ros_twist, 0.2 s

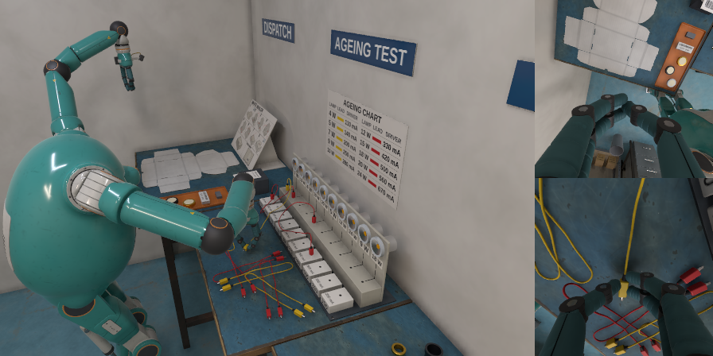R 448 -261 34, -3 -3 -100, 72 -70 0, 6, tips 0 -12 144, 12 11 146, -12 10 146. L 330 511 467, 0 0 -100, 0 -100 0, 0, tips 0 6 145, 12 -3 146, -12 -3 146. Base. Camera -40 -1202 824, 47 76 -45, 84 -54 -3

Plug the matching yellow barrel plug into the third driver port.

right_twist: {linear: {x: 0.029, y: -0.002, z: 0.067}, angular: {x: 0.03, y: 0.02, z: 0.94}}
right_gripper: {position: 0.000}
right_thumb: {thumb_x: 0.000, thumb_y: 0.000, thumb_z: 0.000}
right_index: {index_x: 0.000, index_y: 0.000, index_z: 0.000}
right_middle: {middle_x: 0.000, middle_y: 0.000, middle_z: 0.000}
left_twist: {linear: {x: 0.000, y: 0.000, z: 0.000}, angular: {x: 0.00, y: 0.00, z: 0.00}}
left_gripper: {position: 0.000}
left_thumb: {thumb_x: 0.000, thumb_y: 0.000, thumb_z: 0.000}
left_index: {index_x: 0.000, index_y: 0.000, index_z: 0.000}
left_middle: {middle_x: 0.000, middle_y: 0.000, middle_z: 0.000}
cmd_vel: {linear: {x: 0.000, y: 0.000}, angular: {z: 0.00}}
